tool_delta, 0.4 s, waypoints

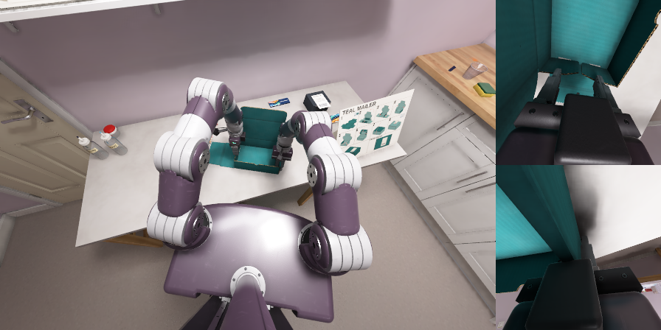R 162 821 420, -6 94 -34, 99 0 -16, 14. L -56 757 506, 0 100 1, -13 1 -99, 63. Base. Camera 843, 0 88 47, 100 0 0

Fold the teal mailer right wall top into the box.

R499501509500495500514 L467506468499500500456 B500500500
